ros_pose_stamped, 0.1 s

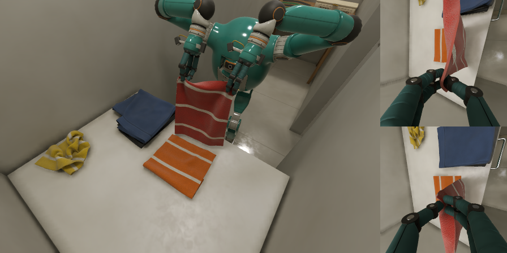R 617 -72 1109, 54 -3 -84, -84 5 -54, 0, tips 0 -8 146, 12 7 146, -12 8 146. L 621 119 1127, 52 -15 -84, -84 5 -53, 0, tips 0 4 146, 12 -5 147, -12 -3 146. Base. Camera 1116 213 1490, -58 -29 -76, -47 88 2
right_pose: {position: {x: 0.6172, y: -0.0720, z: 1.1088}, orientation: {x: -0.658, y: 0.699, z: -0.203, w: 0.192}}
right_gripper: {position: 0.0000}
right_thumb: {thumb_x: 0.0000, thumb_y: -0.0077, thumb_z: 0.1455}
right_index: {index_x: 0.0115, index_y: 0.0069, index_z: 0.1460}
right_middle: {middle_x: -0.0115, middle_y: 0.0082, middle_z: 0.1463}
left_pose: {position: {x: 0.6207, y: 0.1188, z: 1.1266}, orientation: {x: -0.645, y: 0.710, z: -0.239, w: 0.150}}
left_gripper: {position: 0.0000}
left_thumb: {thumb_x: 0.0000, thumb_y: 0.0044, thumb_z: 0.1458}
left_index: {index_x: 0.0115, index_y: -0.0051, index_z: 0.1475}
left_middle: {middle_x: -0.0115, middle_y: -0.0027, middle_z: 0.1464}
base: {forward: 0.0000, left: 0.0000, turn_left: 0.000}

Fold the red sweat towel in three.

right_pose: {position: {x: 0.6072, y: -0.0714, z: 1.0977}, orientation: {x: -0.660, y: 0.701, z: -0.197, w: 0.186}}
right_thumb: {thumb_x: 0.0000, thumb_y: 0.0211, thumb_z: 0.1274}
right_index: {index_x: 0.0115, index_y: -0.0140, index_z: 0.1348}
right_middle: {middle_x: -0.0115, middle_y: -0.0129, middle_z: 0.1356}
left_pose: {position: {x: 0.6099, y: 0.1199, z: 1.1165}, orientation: {x: -0.648, y: 0.711, z: -0.233, w: 0.144}}
left_thumb: {thumb_x: 0.0000, thumb_y: -0.0240, thumb_z: 0.1264}
left_index: {index_x: 0.0115, index_y: 0.0190, index_z: 0.1335}
left_middle: {middle_x: -0.0115, middle_y: 0.0195, middle_z: 0.1339}
base: {forward: 0.0002, left: 0.0000, turn_left: 0.000}
